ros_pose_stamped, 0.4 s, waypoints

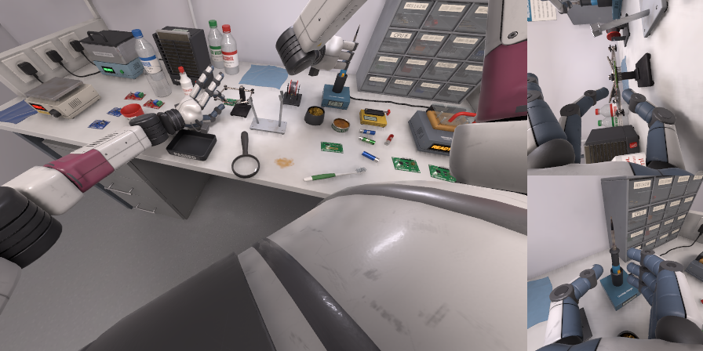R 600 -549 200, 25 -94 -25, -97 -26 1, 35, tips 0 -27 145, 23 26 147, 0 25 147, -23 25 146. L 729 -189 78, 25 -96 -9, 12 12 -99, 19, tips 0 20 144, 23 -102 129, 0 -17 146, -23 -102 129. Camera 190 -37 421, 49 -29 -82, -51 -86 0
right_pose: {position: {x: 0.5996, y: -0.5493, z: 0.2000}, orientation: {x: 0.628, y: -0.479, z: 0.485, w: 0.375}}
right_gripper: {position: 0.0348}
right_thumb: {thumb_x: 0.0000, thumb_y: -0.0273, thumb_z: 0.1452}
right_index: {index_x: 0.0230, index_y: 0.0258, index_z: 0.1471}
right_middle: {middle_x: 0.0000, middle_y: 0.0253, middle_z: 0.1467}
right_ring: {ring_x: -0.0230, ring_y: 0.0252, ring_z: 0.1464}
left_pose: {position: {x: 0.7290, y: -0.1892, z: 0.0784}, orientation: {x: -0.038, y: 0.738, z: -0.660, w: 0.133}}
left_gripper: {position: 0.0190}
left_thumb: {thumb_x: 0.0000, thumb_y: 0.0197, thumb_z: 0.1444}
left_index: {index_x: 0.0230, index_y: -0.1024, index_z: 0.1292}
left_middle: {middle_x: 0.0000, middle_y: -0.0171, middle_z: 0.1464}
left_ring: {ring_x: -0.0230, ring_y: -0.1024, ring_z: 0.1292}

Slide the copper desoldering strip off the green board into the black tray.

right_pose: {position: {x: 0.5997, y: -0.5493, z: 0.1998}, orientation: {x: 0.626, y: -0.479, z: 0.487, w: 0.376}}
right_gripper: {position: 0.0352}
right_thumb: {thumb_x: 0.0000, thumb_y: -0.0274, thumb_z: 0.1451}
right_index: {index_x: 0.0230, index_y: 0.0263, index_z: 0.1471}
right_middle: {middle_x: 0.0000, middle_y: 0.0254, middle_z: 0.1466}
right_ring: {ring_x: -0.0230, ring_y: 0.0256, ring_z: 0.1473}
left_pose: {position: {x: 0.7281, y: -0.1924, z: 0.0781}, orientation: {x: -0.039, y: 0.738, z: -0.660, w: 0.132}}
left_gripper: {position: 0.0191}
left_thumb: {thumb_x: 0.0000, thumb_y: 0.0188, thumb_z: 0.1436}
left_index: {index_x: 0.0230, index_y: -0.1027, index_z: 0.1287}
left_middle: {middle_x: 0.0000, middle_y: -0.0171, middle_z: 0.1468}
left_ring: {ring_x: -0.0230, ring_y: -0.1027, ring_z: 0.1287}
